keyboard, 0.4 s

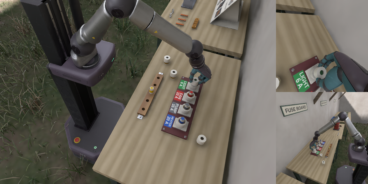R 294 781 675, -21 98 -2, 97 22 13, 29, tips 13 25 124, 24 68 125, 6 69 125, -10 42 56, -22 42 51. Base. Camera 848, 0 79 61, 100 0 0

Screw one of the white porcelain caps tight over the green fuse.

> e48 x15 thumb 1 1 0 ring -1 1 -1
